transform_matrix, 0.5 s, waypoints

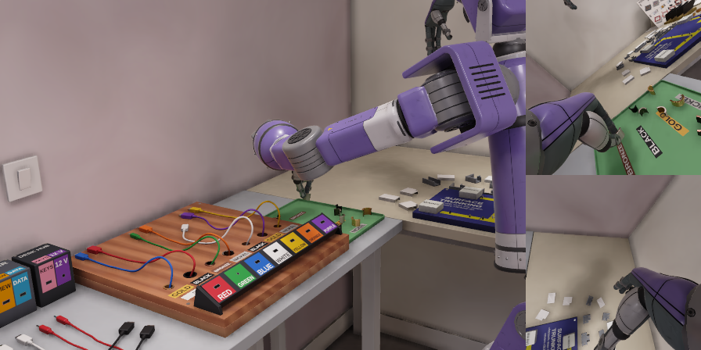R 562 -369 437, -44 18 -88, 83 -29 -48, 96, tips 15 -12 123, 21 106 124, 4 106 125, -13 107 122. L 586 133 76, 3 -10 -99, -24 96 -10, 0, tips 15 -40 124, 16 -54 125, 7 -44 66, -10 -41 59. Base. Camera -763 1141 645, 80 -52 -29, -55 -83 -5
right matrix: 0.344 0.829 -0.440 0.562 0.939 -0.294 0.180 -0.369 0.020 -0.475 -0.880 0.437; gripper: 0.096; thumb: 0.015 -0.012 0.123; index: 0.021 0.106 0.124; middle: 0.004 0.106 0.125; ring: -0.013 0.107 0.122
left matrix: -0.970 -0.242 0.031 0.586 -0.244 0.965 -0.097 0.133 -0.006 -0.101 -0.995 0.076; gripper: 0.000; thumb: 0.015 -0.040 0.124; index: 0.016 -0.054 0.125; middle: 0.007 -0.044 0.066; ring: -0.010 -0.041 0.059
base: 0.000 0.000 0.000

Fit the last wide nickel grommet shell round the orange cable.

right matrix: 0.344 0.830 -0.440 0.562 0.939 -0.294 0.179 -0.368 0.020 -0.474 -0.880 0.437
left matrix: -0.836 -0.549 0.014 0.522 -0.549 0.836 -0.021 0.244 0.000 -0.025 -1.000 0.139; thumb: 0.016 -0.046 0.122; index: 0.017 -0.048 0.123
